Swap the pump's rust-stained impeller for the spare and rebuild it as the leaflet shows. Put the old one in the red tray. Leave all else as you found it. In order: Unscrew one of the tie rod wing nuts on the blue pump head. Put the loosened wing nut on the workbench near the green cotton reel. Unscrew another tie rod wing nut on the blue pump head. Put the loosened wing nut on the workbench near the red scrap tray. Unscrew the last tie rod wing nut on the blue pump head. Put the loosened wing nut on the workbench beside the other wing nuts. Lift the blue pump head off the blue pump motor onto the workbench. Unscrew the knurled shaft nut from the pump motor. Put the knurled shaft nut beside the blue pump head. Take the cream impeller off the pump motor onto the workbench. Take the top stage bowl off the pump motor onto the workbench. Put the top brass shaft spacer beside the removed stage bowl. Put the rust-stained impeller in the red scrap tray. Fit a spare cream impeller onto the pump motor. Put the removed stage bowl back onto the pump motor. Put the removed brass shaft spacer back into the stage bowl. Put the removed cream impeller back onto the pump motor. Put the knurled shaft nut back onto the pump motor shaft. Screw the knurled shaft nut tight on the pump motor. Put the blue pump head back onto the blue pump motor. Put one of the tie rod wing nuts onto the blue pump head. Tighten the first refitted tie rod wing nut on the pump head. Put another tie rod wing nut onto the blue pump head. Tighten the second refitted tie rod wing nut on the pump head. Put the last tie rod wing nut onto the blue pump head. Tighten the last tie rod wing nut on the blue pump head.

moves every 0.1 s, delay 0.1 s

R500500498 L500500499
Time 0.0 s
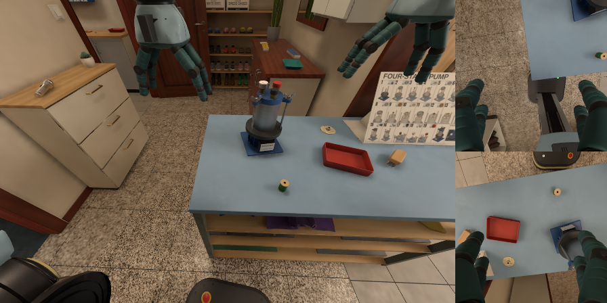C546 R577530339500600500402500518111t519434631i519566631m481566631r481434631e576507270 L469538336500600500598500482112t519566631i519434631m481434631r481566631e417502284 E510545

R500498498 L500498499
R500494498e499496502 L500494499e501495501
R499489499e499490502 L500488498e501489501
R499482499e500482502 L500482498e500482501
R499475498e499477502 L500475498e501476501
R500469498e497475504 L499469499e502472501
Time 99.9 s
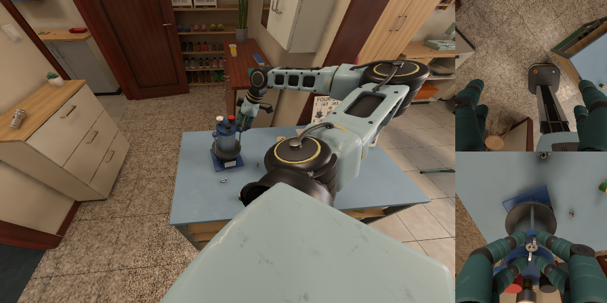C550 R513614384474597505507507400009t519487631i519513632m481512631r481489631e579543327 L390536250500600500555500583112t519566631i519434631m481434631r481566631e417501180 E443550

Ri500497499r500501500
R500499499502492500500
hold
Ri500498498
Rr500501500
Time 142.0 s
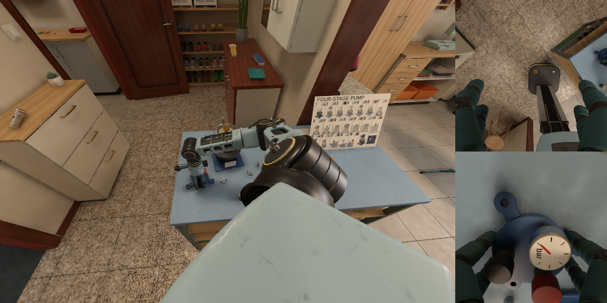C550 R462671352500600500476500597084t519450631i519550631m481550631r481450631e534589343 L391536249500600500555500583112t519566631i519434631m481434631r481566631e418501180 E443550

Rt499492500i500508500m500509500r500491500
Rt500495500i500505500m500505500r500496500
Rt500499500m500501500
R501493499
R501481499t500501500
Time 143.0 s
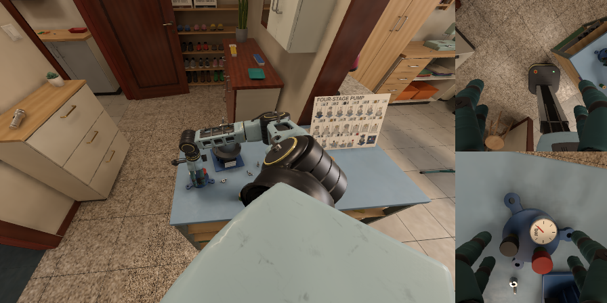C550 R462658352500600500478500598093t519446631i519555631m481555632r481445632e537584346 L391537249500600500555500583112t519566631i519434631m481434631r481566631e418501180 E443550

R506432497492566491500t500512500i500489500m500490500r500510500
R509433501493572490500t500512500i500489500m500489500r500510500
R512434505494574490500t500512500i500489500m500490500r500510500
R516438512495575491500t500512500i500489500m500489500r500511500
R519441517496576492500t500510500i500488500m500489500r500511500
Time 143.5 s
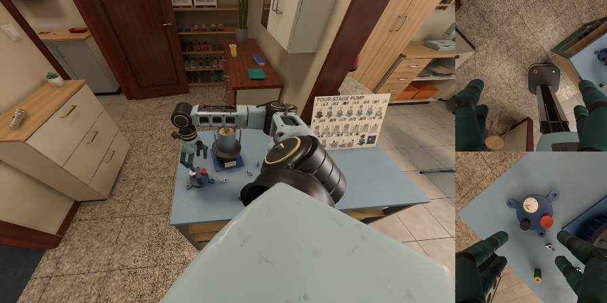C550 R465630352505599488565506576052t519468631i519537631m481537632r481462632e539576349 L391537249500600500555500583112t519566631i519434631m481434631r481566631e418501180 E443550

R525446524497568492500t500505500i500489500m500488500r500512500
R531450531499555494500t500503499i500494499m500494499r500506499
R539456538499537495500t500502499i500495499m500494499r500506499
R546462544500521497500t500506499i500492498m500492498r500508498
R552471547t500500501i500498500m500498500r500503500
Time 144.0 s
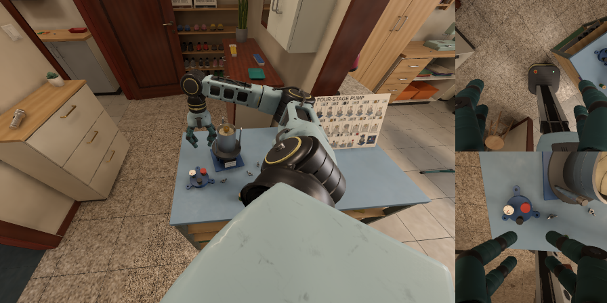C550 R476610363500599483600501508032t519476630i519525631m481525631r481474631e549565349 L391537249500600500555500583112t519566631i519434631m481434631r481566631e418501180 E443550

R554481549t500505499i500491498m500490498r500510498
R550494544t500498501i500502501m500502501r500499501
R539506534
R526510522r500496501
R514509511m500502500
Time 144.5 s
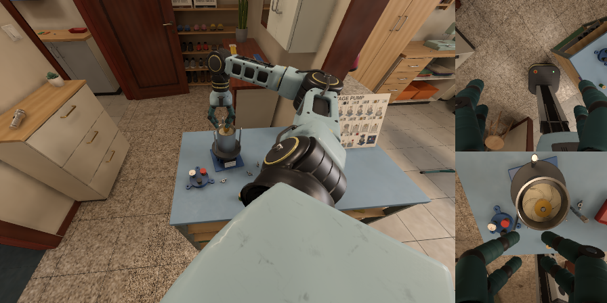C550 R494606380500598482600501503028t519477631i519522631m481522631r481478631e557555346 L391537249500600500555500583112t519566631i519434631m481434631r481566631e417501180 E443550

hold
R503501500
hold
hold
hold
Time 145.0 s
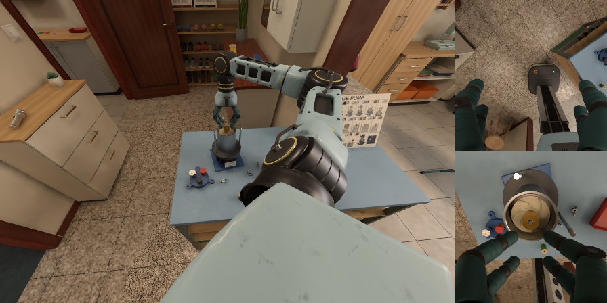C550 R497608382501598483600500503030t519477631i519523631m481523631r481477631e558554346 L391537249500600500555500583112t519566631i519434631m481434631r481566631e418501180 E443550

hold
hold
R499500498
hold
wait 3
R501508499
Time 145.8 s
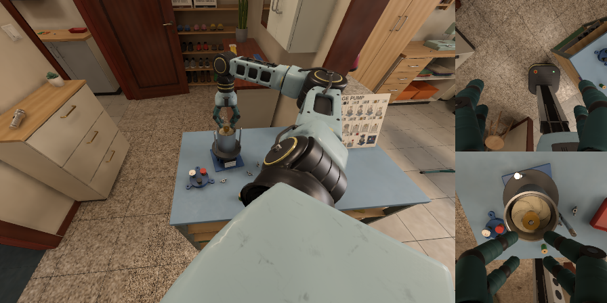C550 R496608382501599483600500504030t519477631i519523631m481523631r481477631e558555346 L391537249500600500555500583112t519566631i519434631m481434631r481566631e418501180 E443550

R501517499
R501523499
R501523499
R501520499
R501515499t500506500i500495500m500494500r500505500
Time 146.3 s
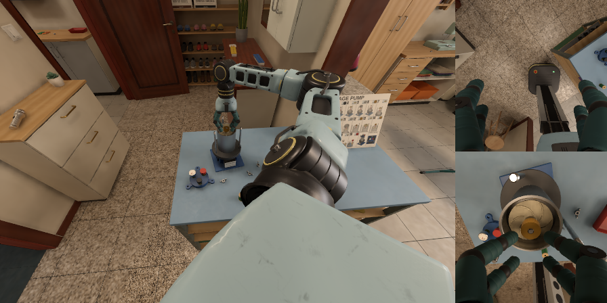C550 R497616383501598483600500504030t519477631i519523631m481523631r481477631e557556346 L391537249500600500555500583112t519566631i519434631m481434631r481566631e418501180 E443550

R501509499m500490500
Rt500506500i500495500m500495500r500505500
Rt500500499i500495500m500495500r500505500
Rt500503499i500499500m500499500r500503500
Rt500511497i500487496m500488496r500511496
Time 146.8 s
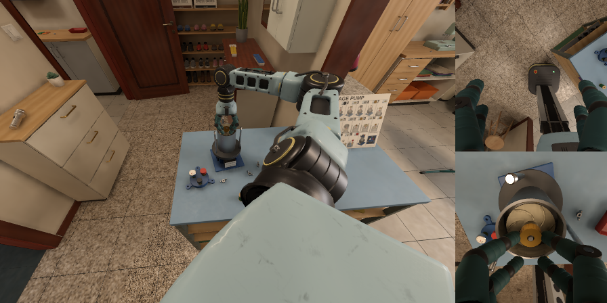C550 R497618383501599483600500504023t519480631i519519632m481515631r481484631e557556346 L391537249500600500555500583112t519566631i519434631m481434631r481566631e418501180 E443550

Rt500519492i500476489m500478489r500522489
Rt500524489i500469483m500472484r500528484
R501500498500496500500m500480488r500520488
R504499499500476500500t500522490m500482489
R507499500500453500500
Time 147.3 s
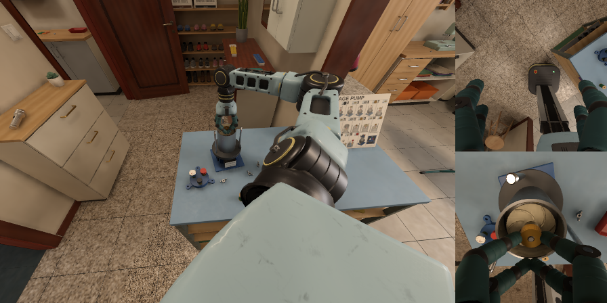C550 R497618383502599483600500510019t518483631i519518631m481504627r481494627e557557346 L391537249500600500555500583112t519566631i519434631m481434631r481566631e418501180 E443550

R509499502500434500500
R510499504500424500500
R509499506500421500500
R507499508500420500500
R505499509500419500500
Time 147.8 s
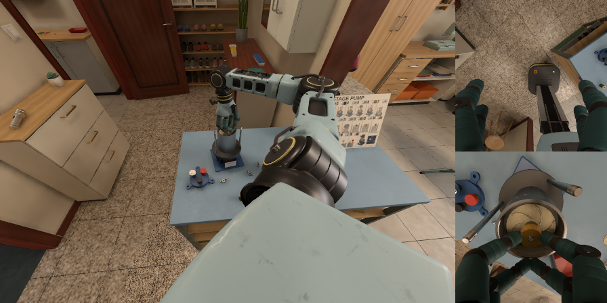C550 R500618385515599492549500587018t519483631i519517631m481504627r481494627e556559347 L391537249500600500555500583112t519566631i519434631m481434631r481566631e418501180 E443550

R503499509500419500500
R501499509500419500500
R498499509500419500500
R496499508500420500500
R494499507500420500500
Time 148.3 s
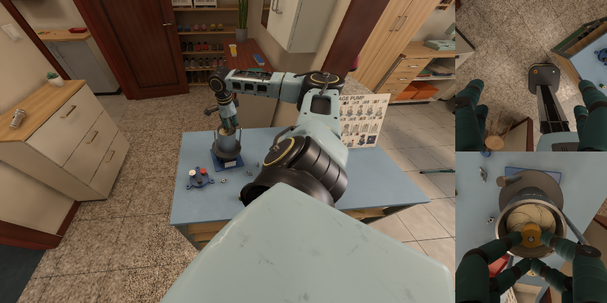C550 R500618389514599509445500584018t519483630i519518631m481504627r481494627e558555346 L391537249500600500555500583112t519566631i519434631m481434631r481566631e418501180 E443550

R493499505500420500500
R491499504500419500500
R490499501501419500500e510488494
R490498499501419500500t500520491i500469483e509491494
R490498496501419501500e507492495
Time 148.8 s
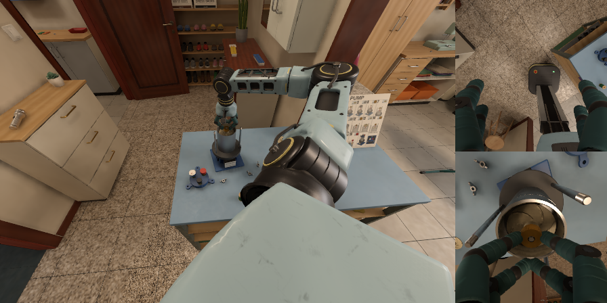C550 R496618391498599517400500491018t519483630i519518631m481504627r481494627e562549343 L391537250500600500555500583112t519566631i519434631m481434631r481566631e418501180 E443550

R491499494500419500500e505493496
R492499492500419500500
R494499491500419500500
R496498489500419501500
R498498488500419501500
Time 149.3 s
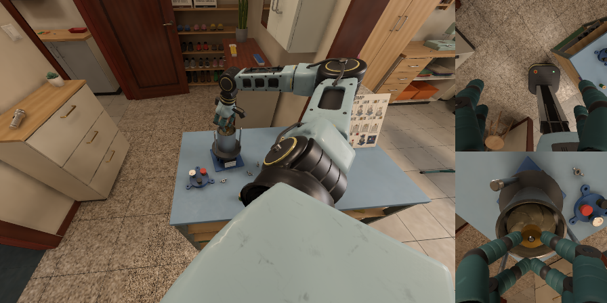C550 R493618389485599508452500412018t519483630i519518631m481504627r481494627e563547342 L391537249500600500555500583112t519566631i519434631m481434631r481566631e418501180 E443550

R500498488501419501500
R502498488501423501500
R503499491501443501500
R502499494
R502499496500486500500
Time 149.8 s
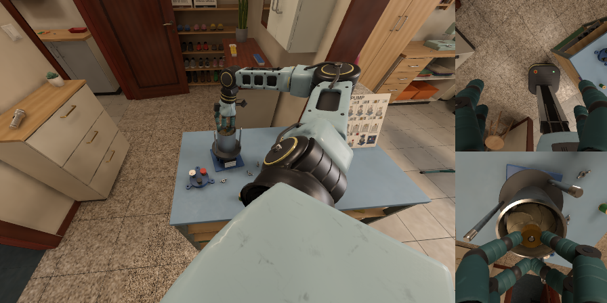C550 R493618385484598492548500412018t519483630i519518631m481504627r481494627e561550343 L391536249500600500555500583112t519566631i519434631m481434631r481566631e418501180 E443550

hold
R501499498
hold
Rt500515494i500475488m500487492r500514492
Rt500505498i500491497m500495498r500505498
Rt500499500i500501500m500501500r500499500
Rt500497500i500503500m500503500r500497500
Rt500496500i500505500m500505500r500495500
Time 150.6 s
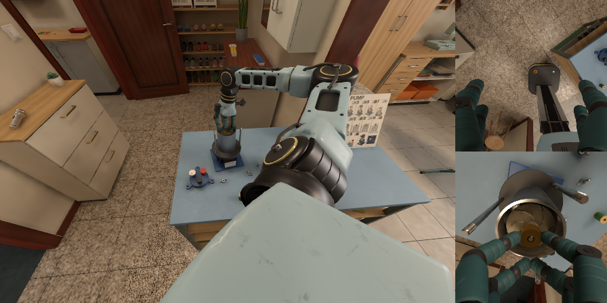C550 R493618385485598491552500414023t519480631i519520631m481507627r481492627e561550344 L391536249500600500555500583112t519566631i519434631m481434631r481566631e418501180 E443550

hold
Ri500502500m500506501r500494501
Rm500509502r500492502
R500499499500504500500m500510503r500491503
R499499502500524500500m500509503r500493503
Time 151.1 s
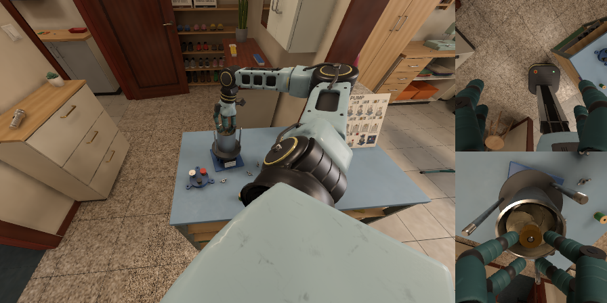C550 R493618385485598491552500414029t519477631i519523631m481515628r481484629e561550344 L391537249500600500555500583112t519566631i519434631m481434631r481566631e418501180 E443550

R498499505500548500500m500506502r500495502
R499499507500566500500m500504501r500497501
R500498508500576500500
R502498508500579500500r500498500
R504498508500581500500r500499500
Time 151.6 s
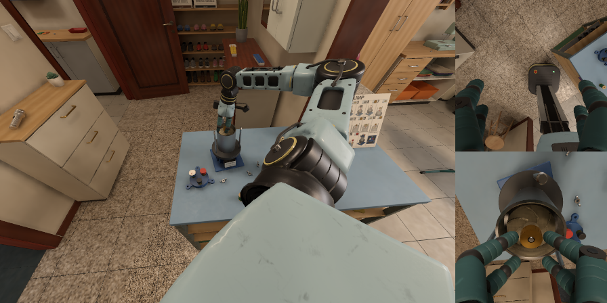C550 R492618388483599503485500401029t519477631i519523631m481522631r481478631e562548343 L391537249500600500555500583112t519566631i519434631m481434631r481566631e418501180 E443550

R506499507500581500500
R507499506501581500500
R509499504501581500500
R510499502501581500500
R511499500501581500500
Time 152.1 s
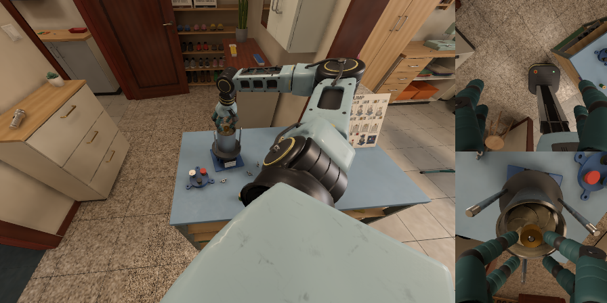C550 R495618391495599516405500468029t519477631i519523631m481523631r481477631e562547343 L391537249500600500555500583112t519566631i519434631m481434631r481566631e418501180 E443550

R511499498500581500500
R510499495500581500500
R509499493500581500500
R508499491501581499500
R507499490501581499500
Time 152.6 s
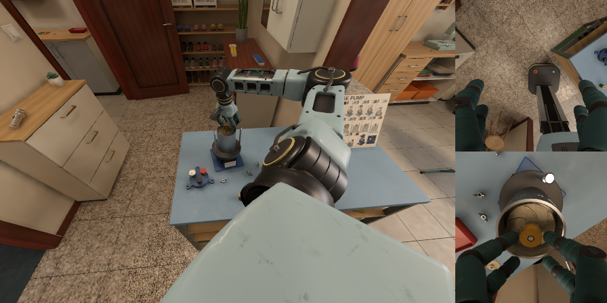C550 R500618390513599511436500577029t519477631i519523631m481523631r481477631e558554345 L391537249500600500555500583112t519566631i519434631m481434631r481566631e418501180 E443550

R504499488501581499500
R502499488500581500500
R500499488500581500500
R498499488500581500500
R496499489500581499500
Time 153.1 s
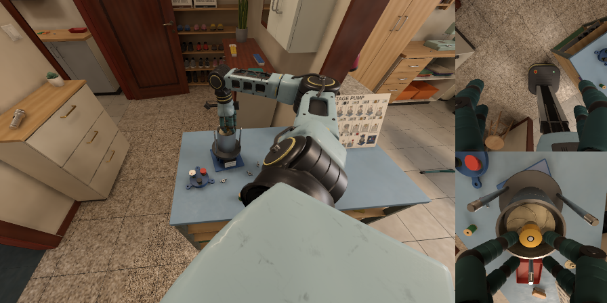C550 R500618386515599493539500592029t519477631i519523631m481523631r481477631e556558346 L391537249500600500555500583112t519566631i519434631m481434631r481566631e418501180 E443550

R494499490500581499500
R492499492500581499500
R491499494500577500500t500505500i500495500m500496500r500505500
R493499496500557500500t500509500
Rt500504500i500495500m500496500r500505500
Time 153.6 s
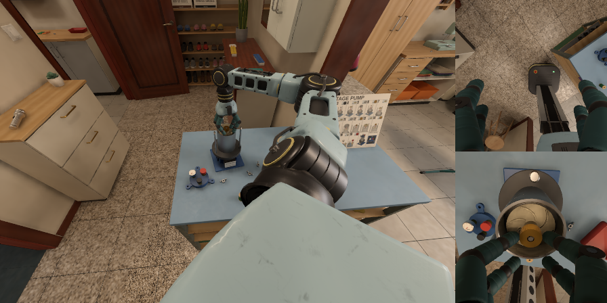C550 R497618383504599483598500521025t519480631i519521631m481521631r481479631e556558346 L391537249500600500555500583112t519566631i519434631m481434631r481566631e418501180 E443550

Rt500498500i500501500m500496500r500505500
R501499499500505500500i500500499m500496500r500505500
R501499499m500496500
Rt500503499i500496499m500498499r500502499
R500499498t500507498i500490497m500493497r500507497
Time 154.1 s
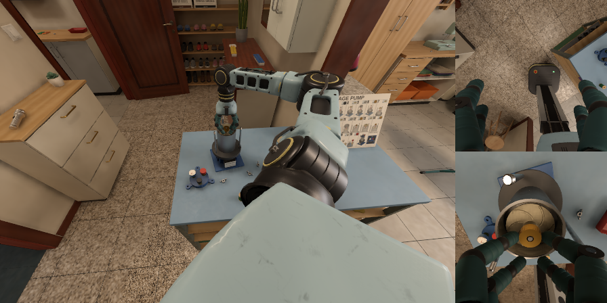C550 R497618383500598483600500502026t519478631i519520631m481515631r481486631e557556346 L391536249500600500555500583112t519566631i519434631m481434631r481566631e418501180 E443550

Rt500511497i500485495m500488495r500512495
Rt500511496i500484494m500488495r500513494
R501499498500496500500i500484494r500509496
R504499499500475500500t500511497i500483494m500494498
R507499500500452500500
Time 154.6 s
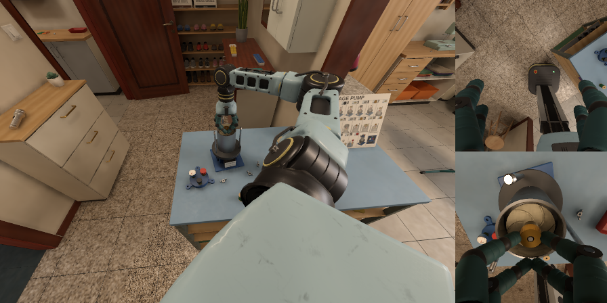C550 R497618383501598483600500507020t519481630i519518630m481507627r481495627e557557346 L391537249500600500555500583112t519566631i519434631m481434631r481566631e418501180 E443550

R509499502500433500500
R509499504500424500500
R508499506500421500500
R507499507500420500500
R505499508500419500500
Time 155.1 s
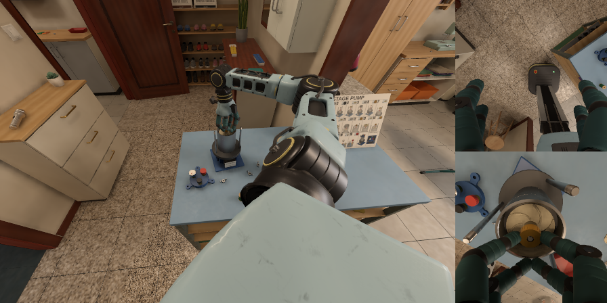C550 R500618385515599491550500586020t519481631i519518630m481507628r481494627e556559347 L391537249500600500555500583112t519566631i519434631m481434631r481566631e418501180 E443550

R503499509500419500500
R500499509500419500500
R498499509500419500500
R496499508500419500500
R494499506500419500500
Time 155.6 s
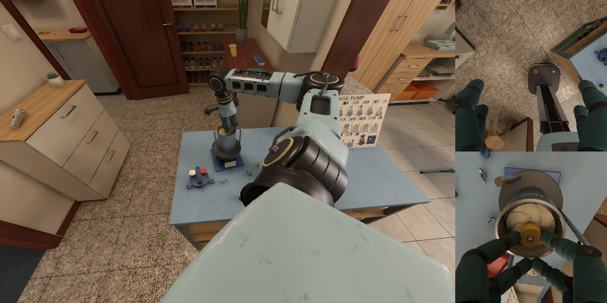C550 R500618390514599509447500585020t519481631i519518631m481507628r481494627e558555346 L391537249500600500555500583112t519566631i519434631m481434631r481566631e418501180 E443550

R493499505500419500500
R492499503501419500500e511485494
R491498501501419500500e509487494
R491498499501419500500
R491499496500419500500
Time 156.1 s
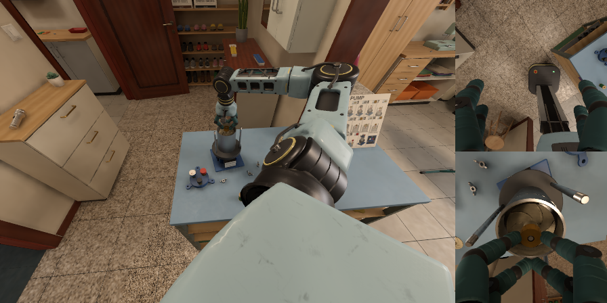C550 R496618391499598517400500492020t519482631i519518631m481507628r481494627e562549343 L391537249500600500555500583112t519566631i519434631m481434631r481566631e418501180 E443550

R491499494500419500500
R492499492500419501500
R494499491500419501500
R496498490500419501500
R498498489500419501500
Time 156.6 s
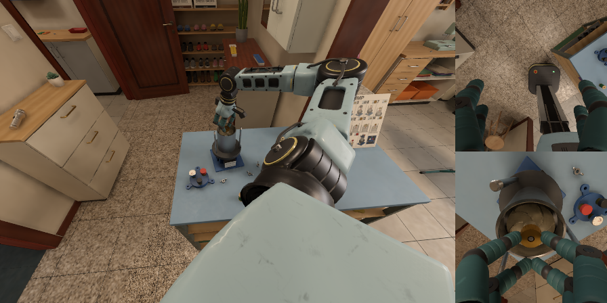C550 R493618389484599506461500408020t519482631i519518631m481507628r481494627e563547342 L391537249500600500555500583112t519566631i519434631m481434631r481566631e418501180 E443550

R500499488500419501500
R502499489500422501500
R502499491501443501500
R502499494501466500500
hold
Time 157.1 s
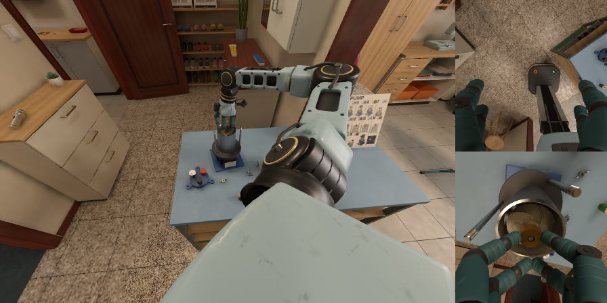C550 R493618385484598492548500412020t519482631i519518631m481507628r481494627e561550344 L391537249500600500555500583112t519566631i519434631m481434631r481566631e418501180 E443550

R501499498500495500500
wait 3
Rt500507497i500487495m500496498r500504498
Rt500502499i500495498m500499499r500501499
Rt500499500i500501500m500501500r500499500
Rt500497500i500503500m500503500r500497500
Rt500495500i500505500m500505500r500495500
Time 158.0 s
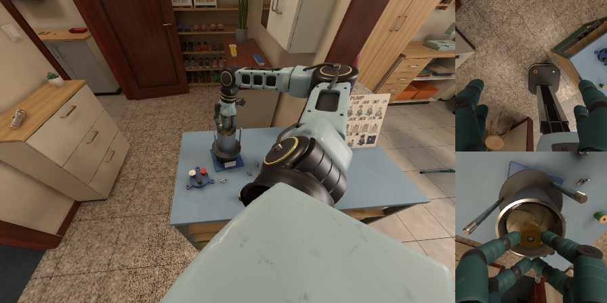C550 R493618385485598491552500414022t519480631i519519631m481508628r481493627e561550344 L391537249500600500555500583112t519566631i519434631m481434631r481566631e418501180 E443550

Rt500496500
R500499498t500499500i500502500m500508501r500492501
Rm500509502r500491502
R500499499500504500500i500499500m500508503r500491503
R499499501500524500500m500506502r500493502
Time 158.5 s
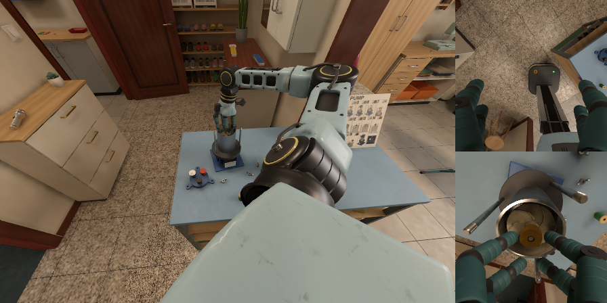C550 R493618385485598491552500414030t519477631i519524631m481517629r481484629e561550344 L391537249500600500555500583112t519566631i519434631m481434631r481566631e418501180 E443550

R498499505500548500500m500504501
R499499507500566500500m500503501r500497501
R500499509500576500500r500498501
R502499508500579500500
R504499508500580500500
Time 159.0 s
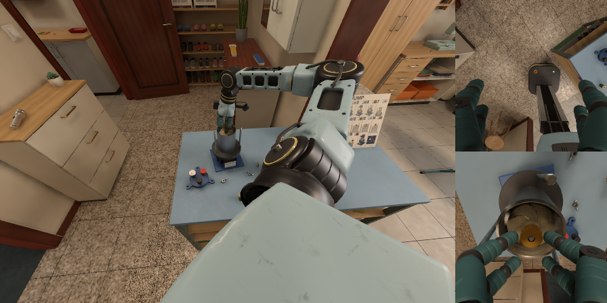C550 R492618388483599503484500401029t519477631i519523631m481523631r481478631e563547342 L391537249500600500555500583112t519566631i519434631m481434631r481566631e418501180 E443550

R506499507500581500500
R508499506500581500500
R509499504501581500500
R510499502501581500500
R511499500501581500500
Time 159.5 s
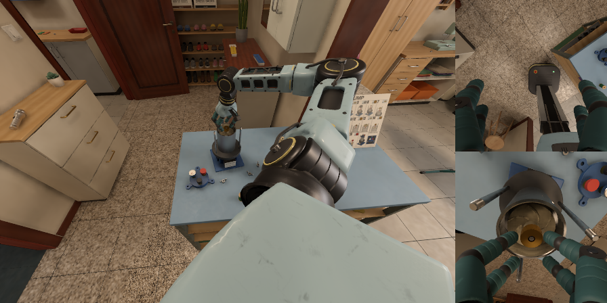C550 R495618391494599516405500468029t519477631i519523631m481523631r481477631e562548343 L391537249500600500555500583112t519566631i519434631m481434631r481566631e418501180 E443550

R511499498501581500500
R510499495500581500500
R509499493500582500500
R508499491500582499500
R507499490500581499500
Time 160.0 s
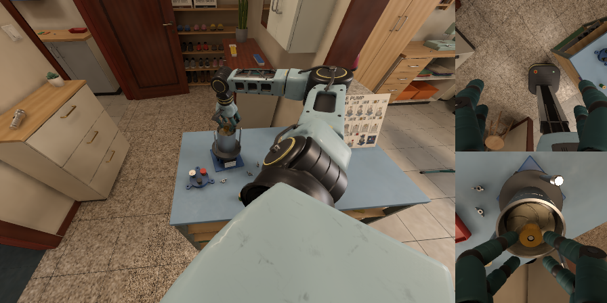C550 R499618390511599512428500569029t519477631i519523631m481523631r481477631e558554345 L391537249500600500555500583112t519566631i519434631m481434631r481566631e418501180 E443550

R504499488500581499500
R502499488501581499500
R500499488501581499500
R498499488500581499500
R496499489500581500500
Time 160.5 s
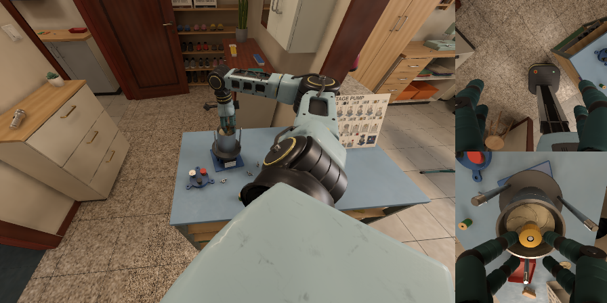C550 R500618386517599497518500598029t519477631i519523631m481523631r481477631e556558346 L391537249500600500555500583112t519566631i519434631m481434631r481566631e418501180 E443550

R493499490500581500500
R492499492500581500500
R491499494500577500500t500505500i500496500m500495500r500505500
R494499496500556500500t500509500
R497498497500533500500t500504500i500496500m500495500r500505500
